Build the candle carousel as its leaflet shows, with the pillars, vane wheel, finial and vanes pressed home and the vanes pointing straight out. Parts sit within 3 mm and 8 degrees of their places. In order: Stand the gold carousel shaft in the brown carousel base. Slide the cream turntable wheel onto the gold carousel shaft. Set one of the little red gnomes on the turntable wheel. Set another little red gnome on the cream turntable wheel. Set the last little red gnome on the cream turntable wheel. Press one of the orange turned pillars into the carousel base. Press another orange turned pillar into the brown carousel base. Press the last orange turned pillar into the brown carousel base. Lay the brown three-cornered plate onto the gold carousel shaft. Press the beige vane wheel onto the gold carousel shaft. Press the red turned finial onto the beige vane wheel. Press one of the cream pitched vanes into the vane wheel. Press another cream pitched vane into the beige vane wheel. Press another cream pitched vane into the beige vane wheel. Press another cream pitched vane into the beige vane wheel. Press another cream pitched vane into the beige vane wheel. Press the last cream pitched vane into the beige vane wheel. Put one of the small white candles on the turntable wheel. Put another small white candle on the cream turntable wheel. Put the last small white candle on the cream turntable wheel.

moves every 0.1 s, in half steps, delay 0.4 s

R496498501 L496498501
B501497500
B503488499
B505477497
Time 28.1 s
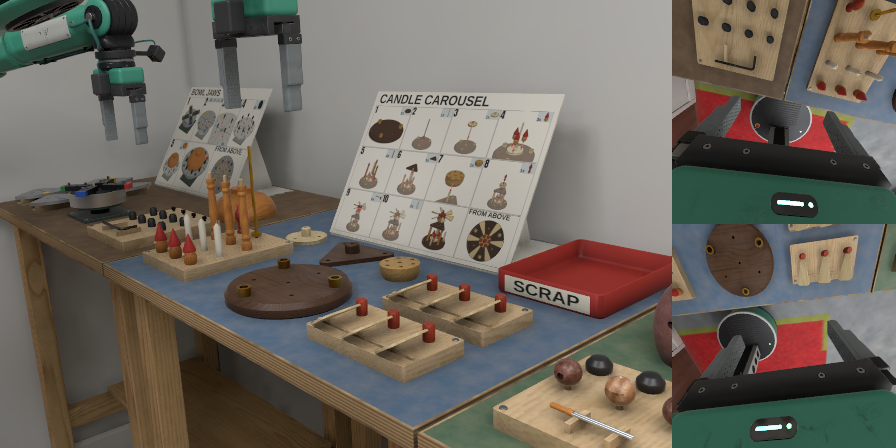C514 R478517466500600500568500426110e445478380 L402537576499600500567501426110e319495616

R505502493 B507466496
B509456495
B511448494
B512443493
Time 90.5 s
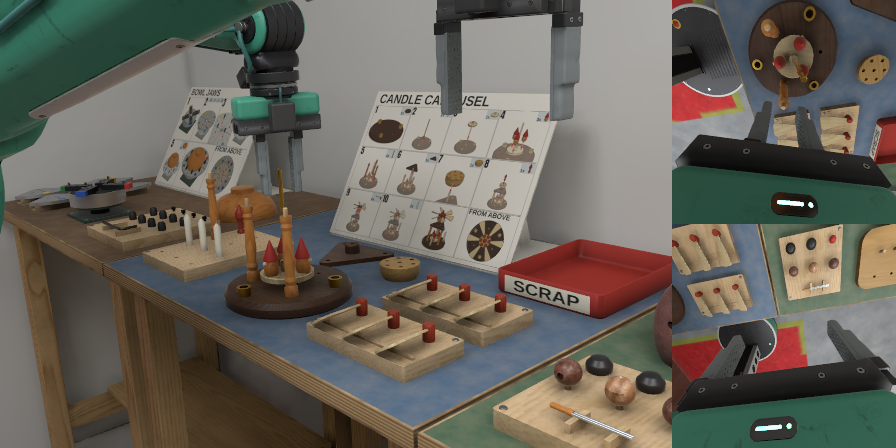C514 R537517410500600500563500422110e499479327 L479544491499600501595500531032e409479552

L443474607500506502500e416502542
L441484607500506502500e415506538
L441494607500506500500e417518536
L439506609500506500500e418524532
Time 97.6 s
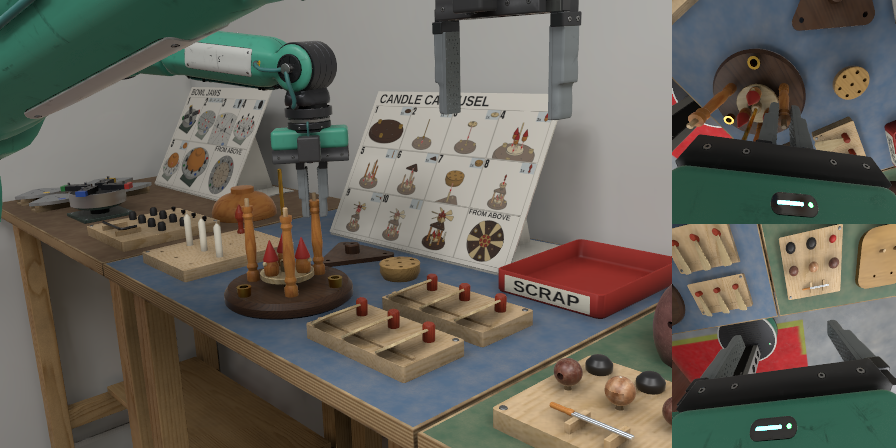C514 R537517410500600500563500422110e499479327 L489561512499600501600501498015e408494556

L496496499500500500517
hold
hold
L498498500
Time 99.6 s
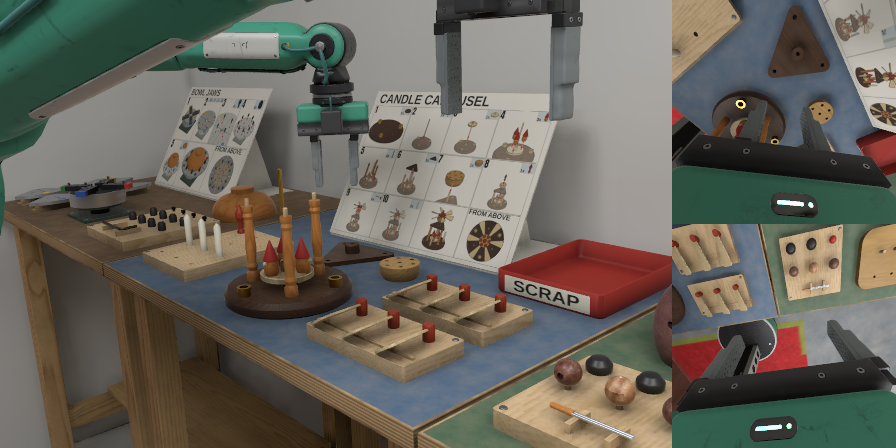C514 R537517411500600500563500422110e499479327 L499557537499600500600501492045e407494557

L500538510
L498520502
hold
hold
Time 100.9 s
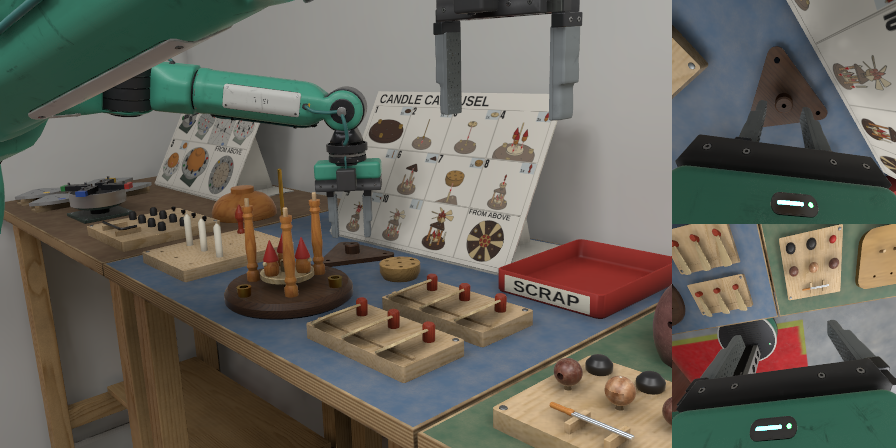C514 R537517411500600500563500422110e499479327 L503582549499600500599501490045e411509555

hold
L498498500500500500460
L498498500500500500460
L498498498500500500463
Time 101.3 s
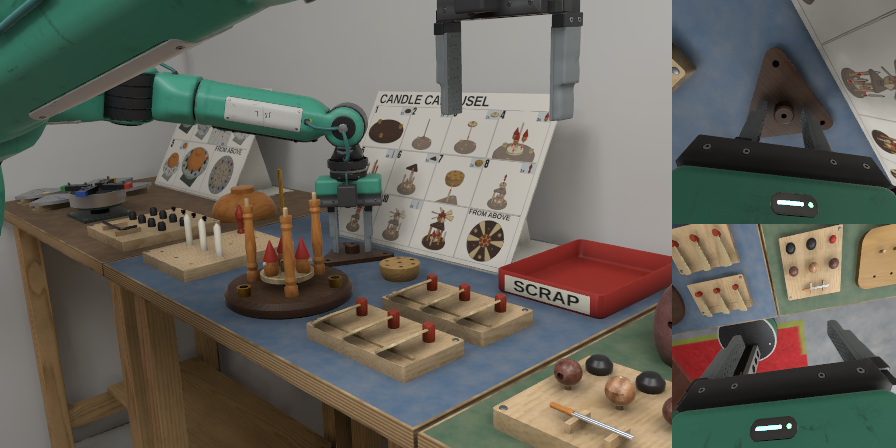C514 R537517410500600500563500422110e499479327 L503587549499600500599501490045e411513554

hold
hold
hold
L496472501
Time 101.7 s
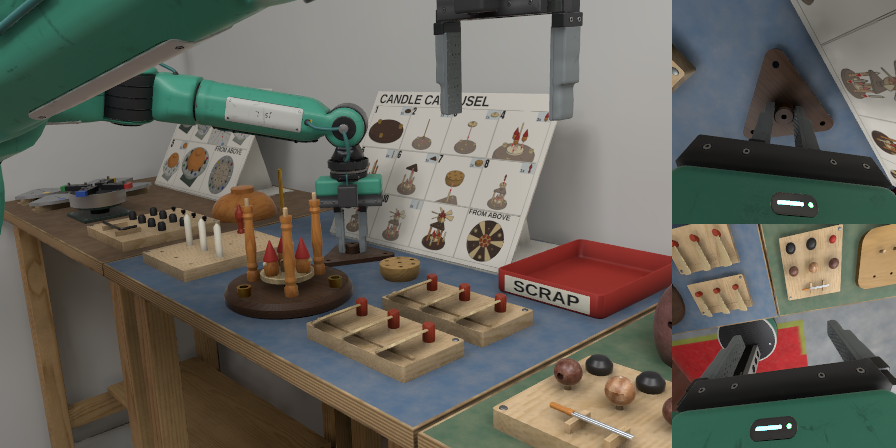C514 R537517410500600500563500422110e499479327 L503587549499600500599501490025e411513554

L496444499
L495414493500496500500
L490396486500492500500
L484384476500486500500
L478386465498480500500
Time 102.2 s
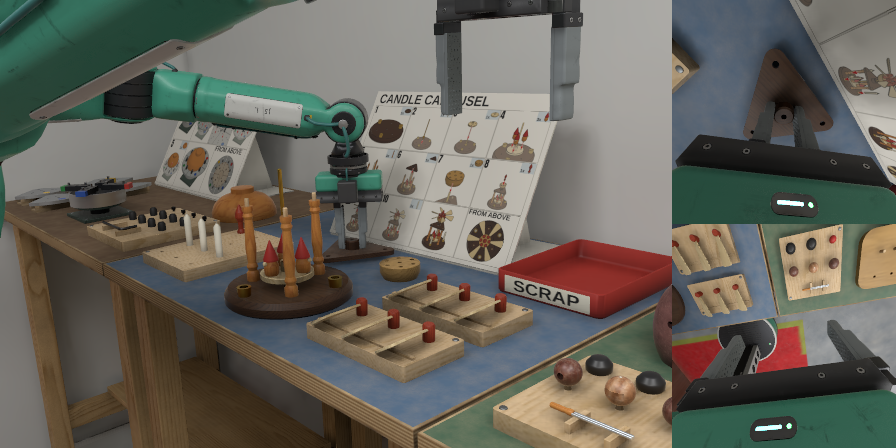C514 R537517411500600500563500422110e499479327 L503584549499600500599501490025e411512554

L474390452498472500500
L468396442500466500500
L462406431500460500500
L459414422498454500500e487444496
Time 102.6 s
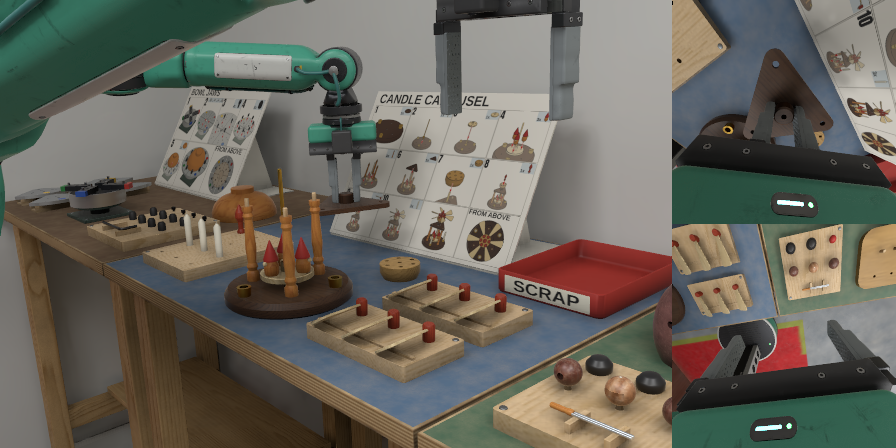C514 R537517410500600500563500422110e499479327 L501561545499600501600501498025e408500557

L454426414498448502500
L450440407498446502500
L452464405498444500500
L453486410500446500500
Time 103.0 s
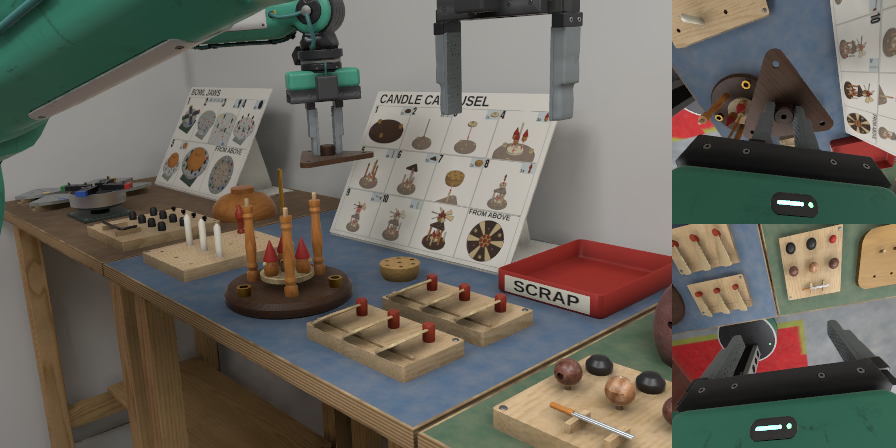C514 R537517410500600500563500422110e499479327 L493539532500600501597500525025e404487558

L462512427498458500500
L473532448498470500500
L483538472498482500500
L492534489
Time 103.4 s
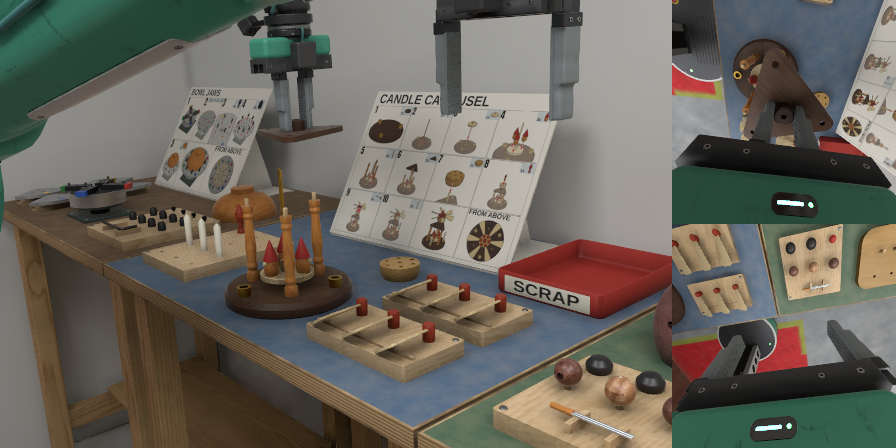C514 R537517410500600500563500422110e499479327 L483529512499600501578500562025e401477557

L496520499
L496504501500500500500
hold
hold
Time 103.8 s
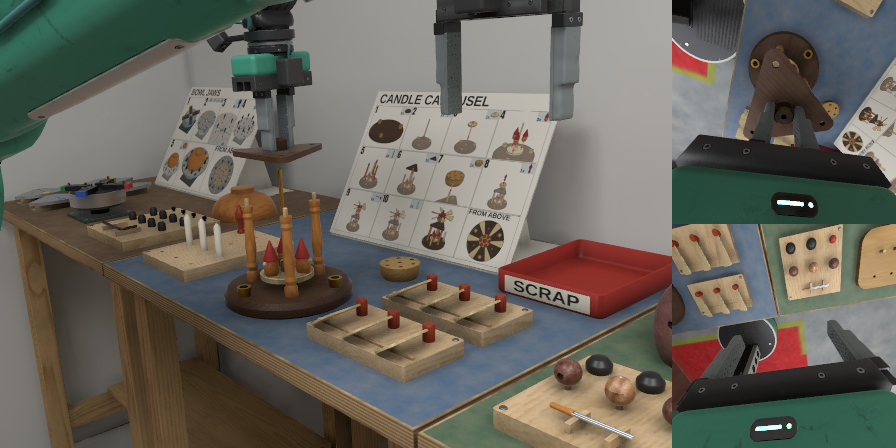C514 R537517410500600500563500422110e499479327 L478535503499600500565500576025e402476557

hold
L496500501
L496504501
L496508501
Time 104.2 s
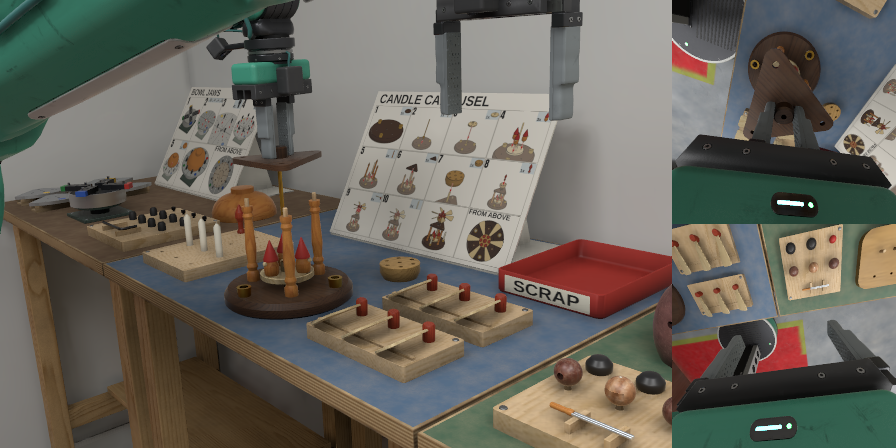C514 R537517410500600500563500422110e499479327 L478537503499600500565500576025e402478557

L496508501
L496508501e504500497
L496510501
L496510501
L496508501
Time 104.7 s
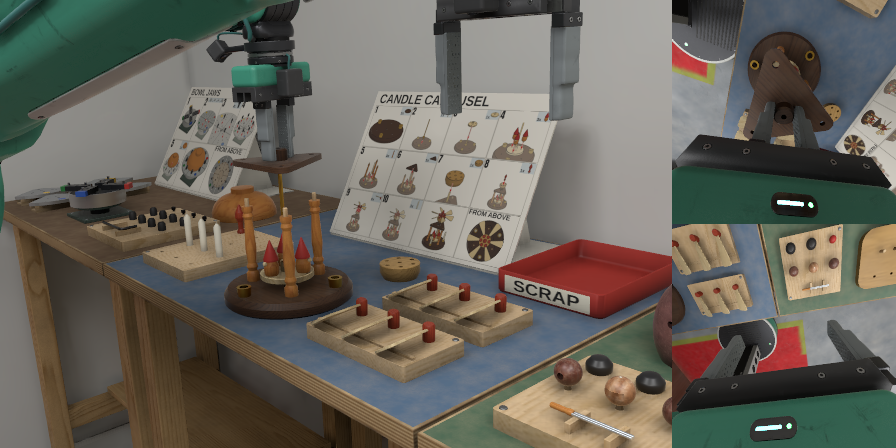C514 R537517410500600500563500422110e499479327 L478538503499600500565500576025e402478557

hold
hold
hold
Re502490502 L498514500
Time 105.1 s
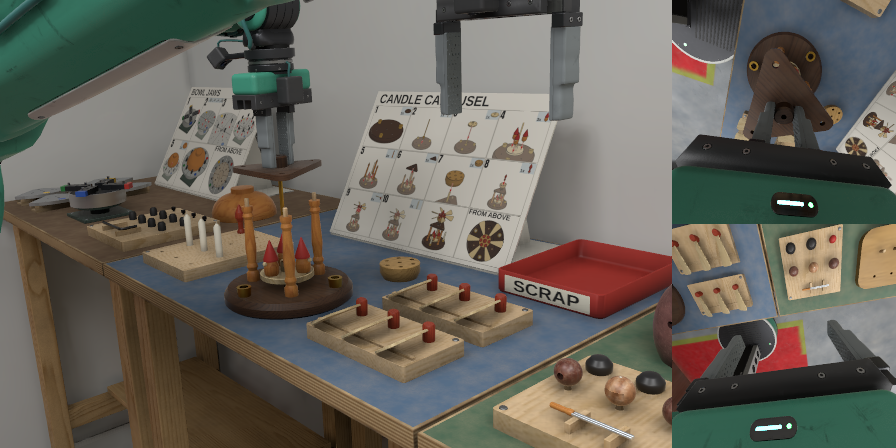C514 R537517410500600500563500422110e499479327 L477540503499600500565500576025e402479557

L498530500
L498534498
L496528501
L496514501
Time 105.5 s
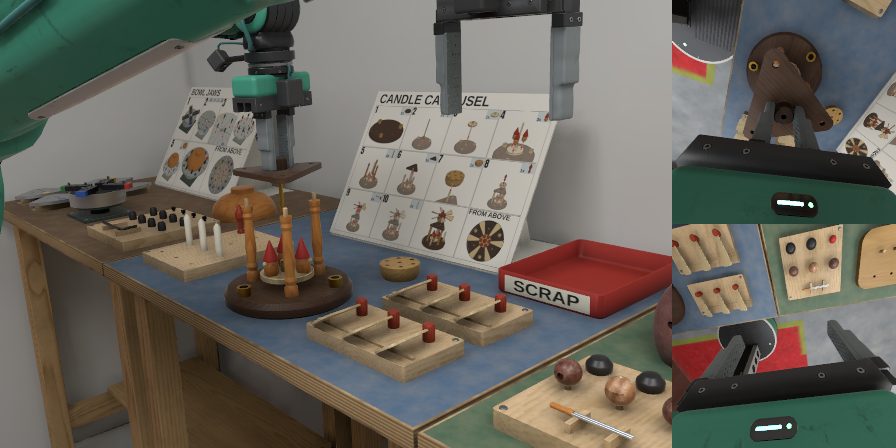C514 R537517410500600500563500422110e499479327 L478541503499600500565500576025e402479557

hold
hold
hold
hold
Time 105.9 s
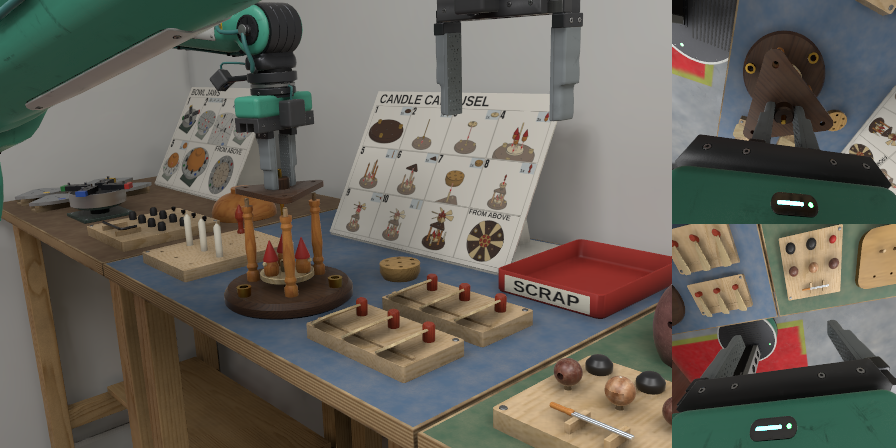C514 R537517410500600500563500422110e499478327 L478548503499600500565501576025e403482558

L498500500
L498502500
L498506500
L496508501
L496508501
L498508500
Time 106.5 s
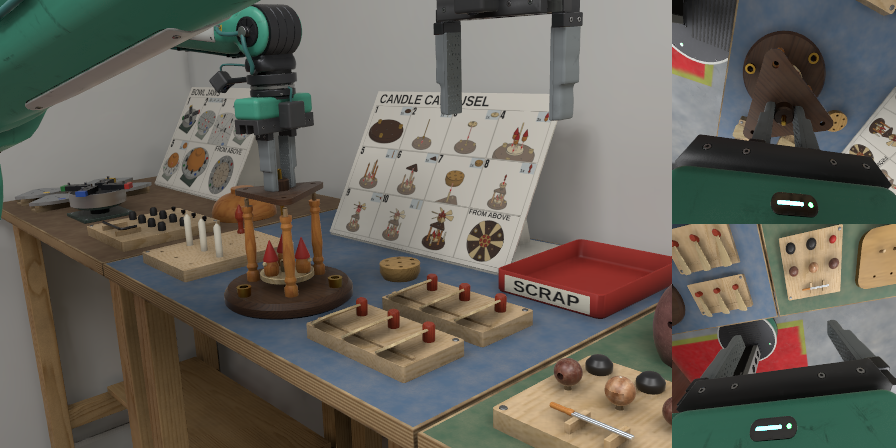C514 R537517410500600500563500422110e499478327 L478549503499600500565500576025e403482558

L498510498
L496510499502500500500
L496508501
L496504501500500500500
